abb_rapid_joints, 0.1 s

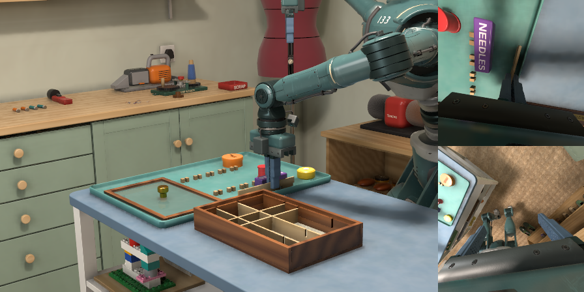R joints 138 53 -109 115 -56 97 -121, 355 -217 322, 0 0 -100, 0 -100 0, 110. L joints 95 67 -114 109 -94 71 -98, 412 335 33, 0 0 -100, -65 76 0, 3. Torso joints 399. Base. Camera 412 1850 495, 8 -97 -24, -100 -7 -3
T_ROB_R: MoveAbsJ [138.0,52.6,-108.7,114.7,-56.0,97.2,-120.5], vmax, fine, tool0;
T_ROB_R: g_MoveTo 110.0;
T_ROB_L: MoveAbsJ [95.3,67.3,-114.0,108.6,-94.2,71.4,-97.6], vmax, fine, tool0;
T_ROB_L: g_MoveTo 2.9;
Set_torso [399.3];
Set_base [0.0,0.0,0.0];

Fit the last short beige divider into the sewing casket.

T_ROB_L: MoveAbsJ [95.7,67.4,-113.8,108.8,-93.9,72.0,-97.6], vmax, fine, tool0;
T_ROB_L: g_MoveTo 0.0;
Set_base [0.1,0.0,0.0];
